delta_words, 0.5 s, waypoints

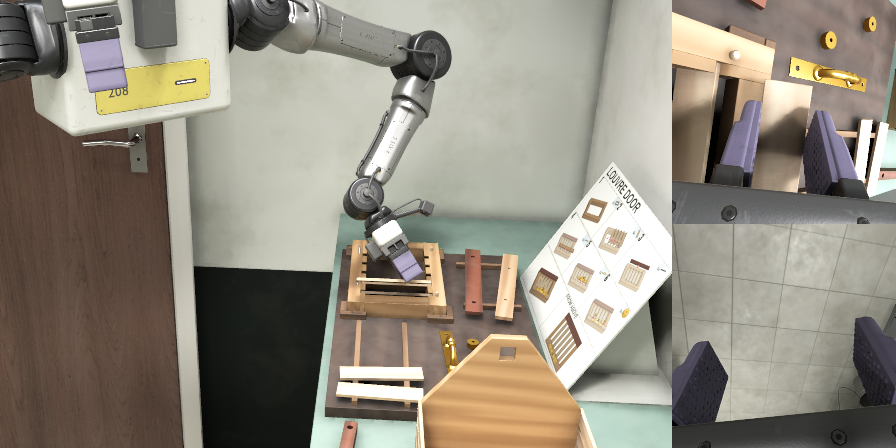R -244 210 878, 13 99 -7, 28 -10 -96, 94. L 161 727 1434, 55 71 -45, -5 -51 -86, 33. Base. Camera 840, 1 40 92, 100 -2 0

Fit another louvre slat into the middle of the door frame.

R right 0 L right 14 down 12 away 90 tipnear 14 tipleft 1 close 32 B500500500
